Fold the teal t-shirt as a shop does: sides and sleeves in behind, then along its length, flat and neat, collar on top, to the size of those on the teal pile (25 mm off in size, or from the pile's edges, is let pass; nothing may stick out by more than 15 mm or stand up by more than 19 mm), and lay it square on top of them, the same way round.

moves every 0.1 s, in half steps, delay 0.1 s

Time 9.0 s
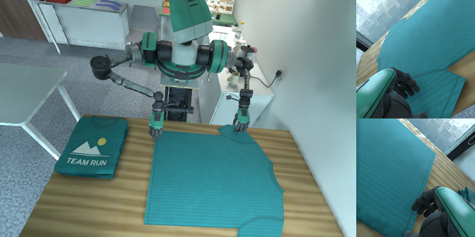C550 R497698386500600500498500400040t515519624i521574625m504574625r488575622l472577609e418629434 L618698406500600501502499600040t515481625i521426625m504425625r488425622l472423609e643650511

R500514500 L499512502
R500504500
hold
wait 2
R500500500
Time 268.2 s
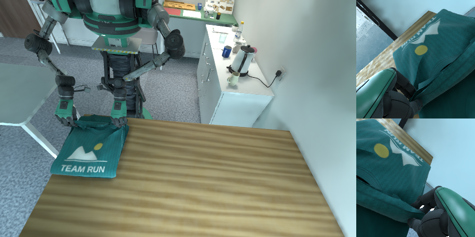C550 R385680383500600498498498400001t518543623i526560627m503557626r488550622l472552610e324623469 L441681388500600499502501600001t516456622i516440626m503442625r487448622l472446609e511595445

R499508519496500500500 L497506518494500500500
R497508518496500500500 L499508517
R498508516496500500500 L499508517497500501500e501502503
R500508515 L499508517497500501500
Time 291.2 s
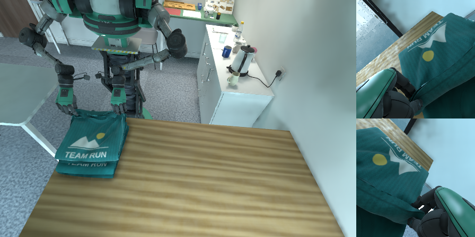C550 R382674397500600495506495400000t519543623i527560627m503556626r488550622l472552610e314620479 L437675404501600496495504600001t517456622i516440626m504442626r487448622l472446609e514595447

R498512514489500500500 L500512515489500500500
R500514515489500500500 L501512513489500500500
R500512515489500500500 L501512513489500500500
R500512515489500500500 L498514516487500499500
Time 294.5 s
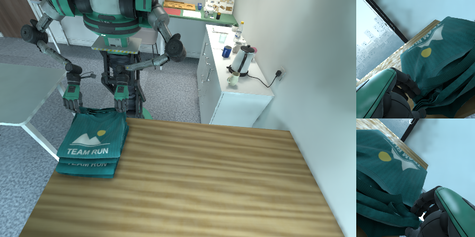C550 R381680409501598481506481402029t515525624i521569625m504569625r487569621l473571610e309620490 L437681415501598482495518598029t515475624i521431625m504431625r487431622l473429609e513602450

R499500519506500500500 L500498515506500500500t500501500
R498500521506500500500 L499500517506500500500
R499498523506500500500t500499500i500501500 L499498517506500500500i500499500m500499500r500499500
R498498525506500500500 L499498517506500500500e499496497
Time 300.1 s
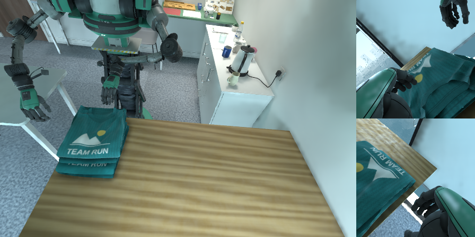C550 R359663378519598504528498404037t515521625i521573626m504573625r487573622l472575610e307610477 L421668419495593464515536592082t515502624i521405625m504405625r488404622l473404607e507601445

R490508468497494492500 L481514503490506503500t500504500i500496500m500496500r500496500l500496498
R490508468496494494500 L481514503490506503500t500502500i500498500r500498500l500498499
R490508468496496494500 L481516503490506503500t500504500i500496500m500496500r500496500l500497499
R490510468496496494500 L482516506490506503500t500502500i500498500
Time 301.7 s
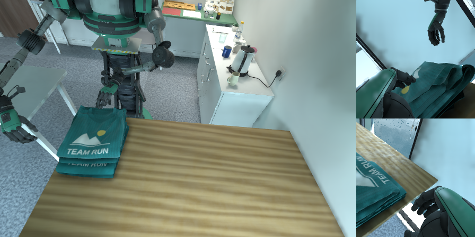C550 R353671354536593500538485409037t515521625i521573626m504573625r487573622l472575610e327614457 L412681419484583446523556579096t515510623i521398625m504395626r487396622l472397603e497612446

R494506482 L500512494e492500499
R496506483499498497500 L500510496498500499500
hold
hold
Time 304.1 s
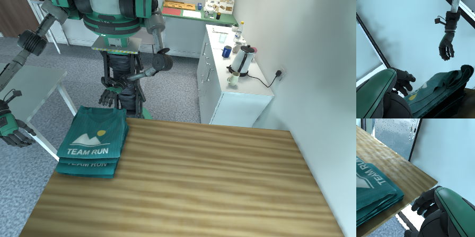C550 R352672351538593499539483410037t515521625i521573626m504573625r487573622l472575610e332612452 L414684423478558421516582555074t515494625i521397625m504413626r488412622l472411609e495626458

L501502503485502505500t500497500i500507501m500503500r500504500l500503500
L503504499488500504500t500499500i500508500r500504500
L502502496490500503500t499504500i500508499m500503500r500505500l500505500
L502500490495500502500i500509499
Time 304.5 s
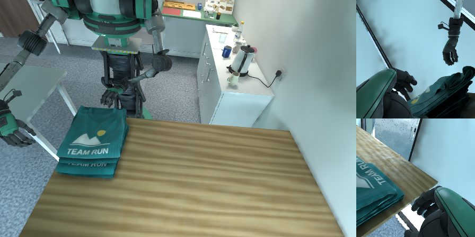C550 R352672351538593499539483410037t515521625i521573626m504573625r487573622l472575610e332612452 L414684423476550417514587548061t515489625i521409626m504416625r488415622l472414609e494629461

L502502486497500501500t500499500i500499500m500501500
L501502483497500501500t501487499i500502501m500504500
L502500484496500500500t500499500i500503500m500501500
L502500484i500503500
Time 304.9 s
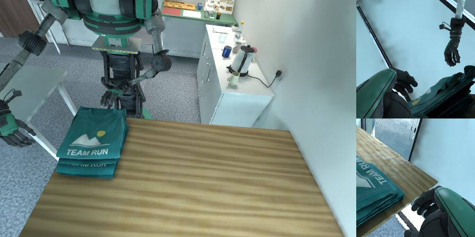C550 R352672351538593499539483410037t515521625i521573626m504573625r487573622l472575610e332612452 L415684420475548416514588546052t516483624i521413626m504419625r488417622l472415609e494629460

L502500486t499505500i500502499
L504502484t499505500i500503500m500499500
L504502484t499506500
L504502484t499506500
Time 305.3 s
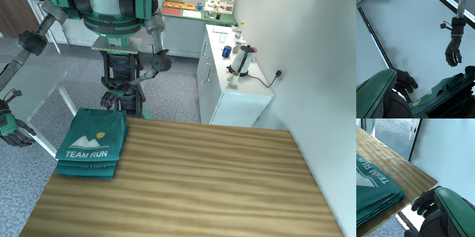C550 R352672351538593499539483410037t515521625i521573626m504573625r487573622l472575610e332612452 L415684417475547415514588545052t516485624i520417626m504418625r488417622l472415609e494628460

L503502486t499507500
L503502486
L503502488t499506500
L505502489t498506500
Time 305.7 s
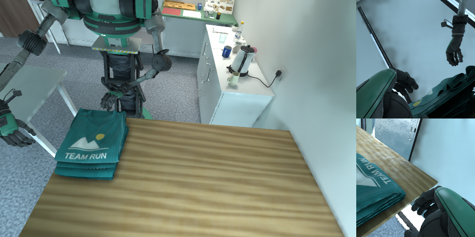C550 R352672351538593499539483410037t515521625i521573626m504573625r487573622l472575610e332612452 L415684415475547415514588545054t516487624i520418626m504418625r488417622l472415609e494628459

L505502489t498506501
L505504489
L505504489
L505504489t498506500
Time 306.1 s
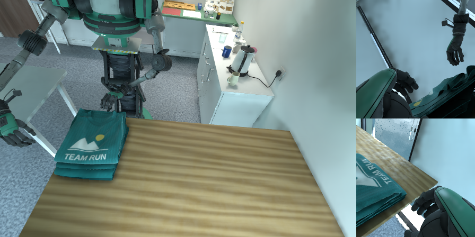C550 R352672351538593499539483410037t515521625i521573626m504573625r487573622l472575610e332612452 L416684414475547415513588545055t516488625i520418626m504418625r488417622l472415609e495627459

L505504489
L504504491
L504504491
hold
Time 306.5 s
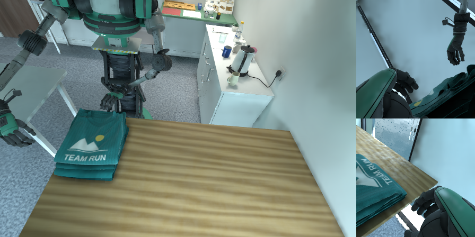C550 R352672351538593499539483410037t515521625i521573626m504573625r487573622l472575610e332612452 L416683413475547415513588545056t516489625i520418626m504418625r488417622l472415609e495627459

Lt497506499
hold
hold
hold
hold
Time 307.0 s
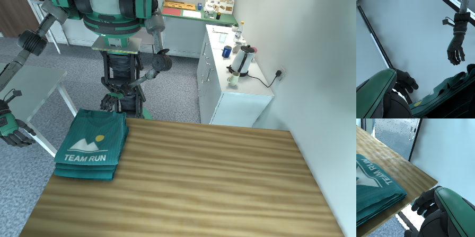C550 R352672351538593499539483410037t515521625i521573626m504573625r487573622l472575610e332612452 L416684412475547415513588545056t515489624i520418626m504418625r488417622l472415609e495627459

L502504501
L501502503
L500502504
L500500506t499504500
L499500508t501498500
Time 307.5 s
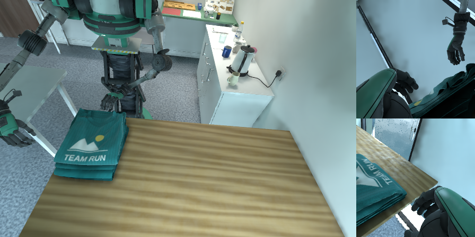C550 R352672351538593499539484410037t515521625i521573626m504573625r487573622l472575610e332612452 L416684413476547415514588545061t513494624i520418626m504418625r488417622l472415609e495627459

L499498508t502495500
hold
hold
hold
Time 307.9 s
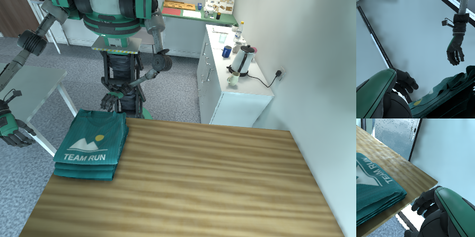C550 R352672351538593499539483410037t515521625i521573626m504573625r487573622l472575610e332612452 L416684414476547415514588545056t515489624i520418626m504418625r488417622l472415609e495627459

hold
hold
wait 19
L497502503
L494504504
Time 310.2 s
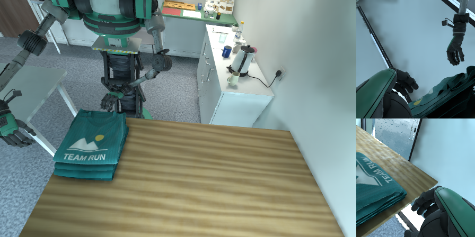C550 R352672351538593499539483410037t515521625i521573626m504573625r487573622l472575610e332612452 L416684414475547415514588545056t515489624i520418626m504418625r488417622l472415609e495627459

L492506503
L493506501
L493506501
L495506502
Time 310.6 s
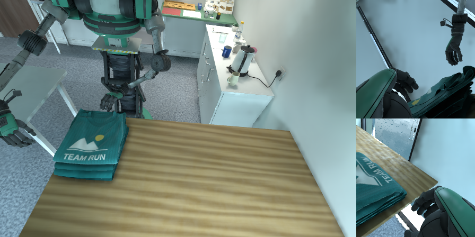C550 R352672351538593499539483410037t515521625i521573626m504573625r487573622l472575610e332612452 L414685414475547415514588545056t515489624i520418626m504418625r488417622l472415609e493629460

L495504502
L496504500
L496504498
L498504495
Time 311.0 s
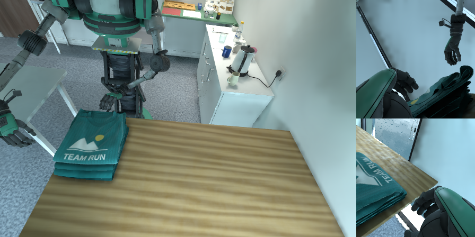C550 R352672351538593499539483410037t515521625i521573626m504573625r487573622l472575610e332612452 L414686414476547415514588545056t515489624i520418626m504418625r488417622l472415609e492629460

L497502492
L498502488
L498500488
L499500491
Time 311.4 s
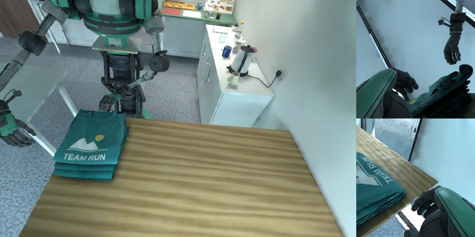C550 R352672351538593499539483410037t515521625i521573626m504573625r487573622l472575610e332612452 L413687413475547415514588545056t515489624i520418626m504418625r488417622l472415609e491629460

L501498492
L502500490t500499501
L502500490
L501500492
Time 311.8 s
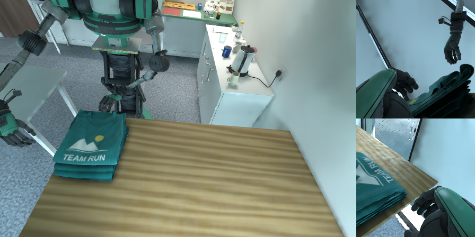C550 R352672351538593499539483410037t515521625i521573626m504573625r487573622l472575610e332612452 L413687411475547415514588545056t515489625i520418626m504418625r488417622l472415609e491629460

L503500493t500498500
L506500492
L505500493
L504500495t499499500
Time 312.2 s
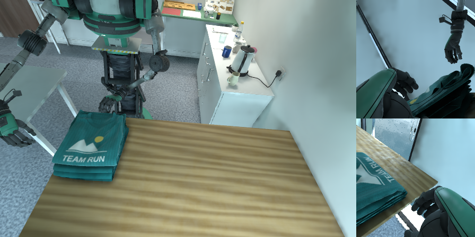C550 R352672351538593499539483410037t515521625i521573626m504573625r487573622l472575610e332612452 L414687410475547415514588545056t516489625i520418626m504418625r488417622l472415609e491629459

L504500495
hold
L502498496
hold
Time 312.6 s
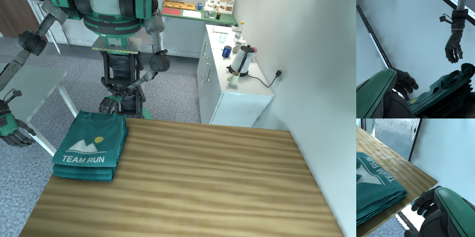C550 R352672351538593499539483410037t515521625i521573626m504573625r487573622l472575610e332612452 L414687409475547415514588545056t516489625i520418626m504418625r488417622l472415609e492628459

hold
L500500500
Lt498498499
L501500498
L502500496
L502500494
L502498494
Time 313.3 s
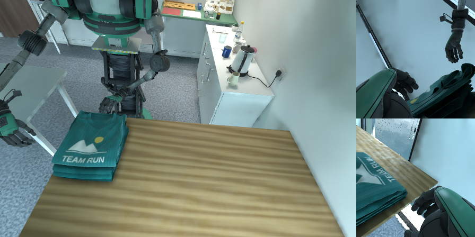C550 R352672351538593499539483410037t515521625i521573626m504573625r487573622l472575610e332612452 L415687409475547415514588545056t514489624i520418626m504418625r488417622l472415609e492628459

L503498493
L503498493t500499500
L505500493
L505500493
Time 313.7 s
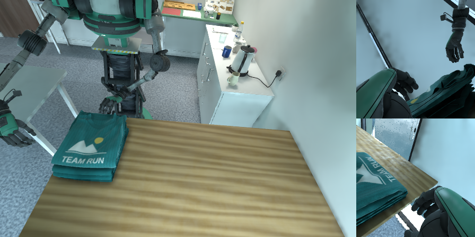C550 R352672351538593499539483410037t515521625i521573626m504573625r487573622l472575610e332612452 L415687407475547415514588545056t514489624i520418626m504418625r488417622l472415609e492628459

L503500493t500498501
L503500493t500498501
L503500493
L503500493e499494493
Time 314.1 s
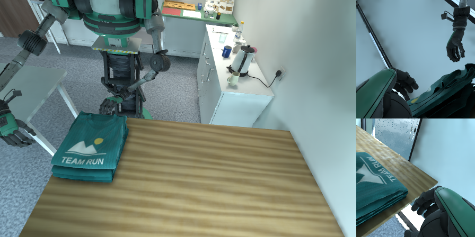C550 R352672351538593499539483410037t515521625i521573626m504573625r487573622l472575610e332612452 L416687406475547415513588545056t515489625i520418626m504418625r488417622l472415609e492628459

L503498493t500498500
L503498493
hold
L502500496
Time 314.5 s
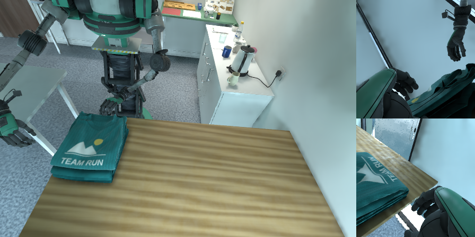C550 R352672351538593499539483410037t515521625i521573626m504573625r487573622l472575610e332612452 L417687405475547415514588545056t515488625i520418626m504418625r488417622l472415609e492627458

L501500498
hold
Lt500499499
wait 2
R502498501 L501498503
R504496502501500503500 L501498507502500501500
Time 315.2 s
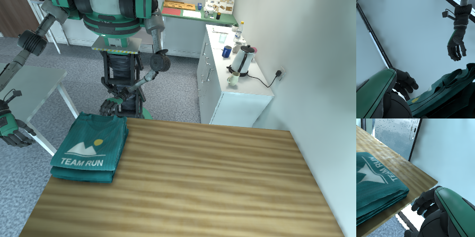C550 R352672351538593499539483410037t515521625i521573626m504573625r487573622l472575610e332612452 L417687404475547415514588545056t515489624i520418626m504418625r488417622l472415609e492627458

R506494502501502503500 L502498512503500499500
R506492502501502503500 L501500513503498499500t500500501
R507492503500502504500 L501498513503498499500t500501501
R507492503500502504500 L501498513
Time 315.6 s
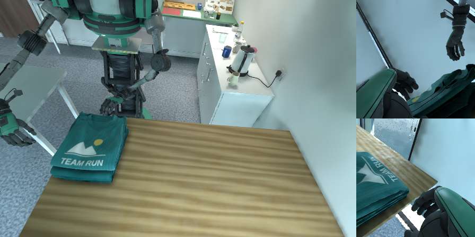C550 R353671351536593500539485409037t515521625i521573626m504573625r487573622l472575610e330613454 L417686406476548416513587547055t515488624i520418626m504418625r488417622l472415609e494627458

R507492503500502504500 L501496513503500499500
R508492501502502505500 L501496513503500499500
R508490501502502505500 L502496512503498499500
R507490503502502505500 L503496510503498499500
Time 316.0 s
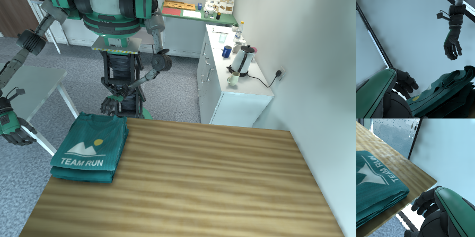C550 R354670352532595500538487408037t515521625i521573626m504573625r487573622l472575610e328613456 L417686409477550417514587548056t515489625i520418626m504418625r488417622l472415609e495627459

R509492504500502504500 L501492507505498498500
R512492503500504504500e487494505 L501488503510498497500r500501500
R512492503502504505500 L502482501512498498500
R510490502502504505500 L504476502512500498500m500501500l500501500
